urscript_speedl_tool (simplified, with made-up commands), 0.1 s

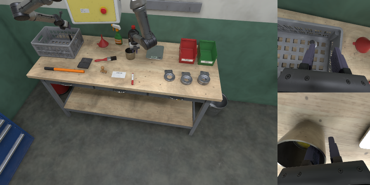R -65 1091 1340, 0 100 0, 98 0 17, 25. L -725 909 1514, 11 77 63, 99 0 -17, 40. Base. Camera 2053, -2 80 60, 100 2 0

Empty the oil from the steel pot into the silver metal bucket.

right: speedl(in_tool([0.000, 0.000, 0.000, 0.00, 0.00, 0.00]), a=5)
right: rq_move(255)
left: speedl(in_tool([0.000, 0.000, 0.000, 0.00, 0.00, 0.00]), a=5)
left: rq_move(145)
set_base([0.000, 0.000, 0.00])
